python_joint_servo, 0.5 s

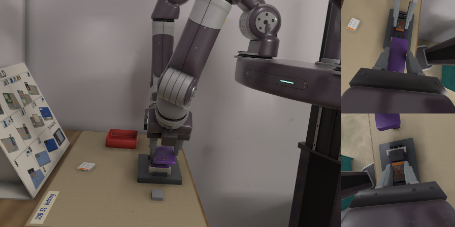R joints 18 41 54 87 94 37 -4, 371 -150 67, 19 57 -80, 94 -33 -1, 33. L joints -11 49 34 78 63 46 26, 413 -24 122, -20 -61 -76, -94 33 -1, 47. Torso joints 845. Base. Camera 761 760 391, -41 -89 -21, -91 40 8
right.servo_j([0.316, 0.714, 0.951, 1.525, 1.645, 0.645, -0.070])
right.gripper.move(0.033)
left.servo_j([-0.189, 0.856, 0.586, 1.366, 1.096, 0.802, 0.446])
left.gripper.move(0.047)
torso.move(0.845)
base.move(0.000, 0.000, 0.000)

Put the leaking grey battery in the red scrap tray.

right.servo_j([0.446, 0.614, 0.927, 1.616, 1.613, 0.642, -0.016])
right.gripper.move(0.025)
left.servo_j([-0.189, 0.856, 0.586, 1.366, 1.096, 0.802, 0.447])
left.gripper.move(0.037)
